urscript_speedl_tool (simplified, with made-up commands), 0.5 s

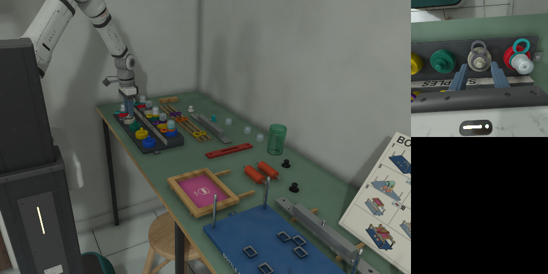R -326 565 1358, 1 100 0, -52 0 85, 43. Base. Camera 631, 2 45 89, 100 -3 0

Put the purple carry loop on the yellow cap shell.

speedl(in_tool([-0.186, -0.004, -0.106, 0.00, 0.00, 0.01]), a=5)
rq_move(144)
set_base([0.000, 0.000, 0.000])
